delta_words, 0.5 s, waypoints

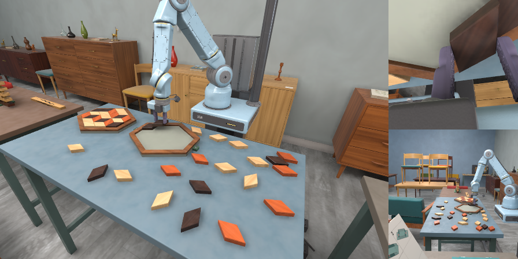R -137 410 817, 0 100 1, -88 0 47, 41. Base. Camera 469, 1 49 87, 100 -2 0

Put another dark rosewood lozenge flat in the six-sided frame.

R left 1 down 19 away 1 tipaway 0 open 15
